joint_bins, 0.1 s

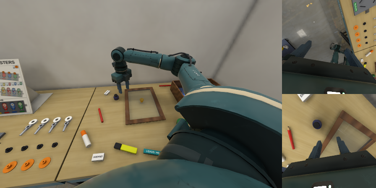R joints 87 55 -82 90 88 -95 28, 499 -320 85, 0 0 -100, 11 -99 0, 49. L joints 147 62 -129 82 112 -108 27, 425 445 287, 0 0 -100, 22 -98 0, 110. Torso joints 297. Base. Head -45 39. Camera 90 -60 436, 55 -55 -64, -71 -71 0

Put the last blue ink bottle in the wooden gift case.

127 117 128 116 127 129 126 114 128 128 128 128 128 128 128 255 128 128 128 128 128 128
